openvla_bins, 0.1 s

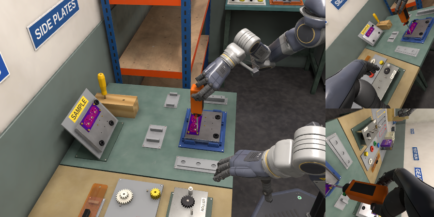R 124 -57 1072, -65 43 63, -31 60 -73, 36, tips 16 21 124, 24 72 125, 7 72 126, -11 43 56, -22 42 51. L 199 182 729, 5 77 63, 75 39 -54, 96, tips 15 12 123, 21 -106 124, 4 -106 125, -13 -107 122, -28 -104 102. Base. Camera 864, -6 -77 -63

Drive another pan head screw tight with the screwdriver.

129 129 129 128 128 128 55 128 128 128 128 128 128 128 128 128 128 128 128 128 128 128 128 128 128 128 128 128 255 128 128 128 128 128 128 128 128 128 128 128 128 128 128 128 128 128 128
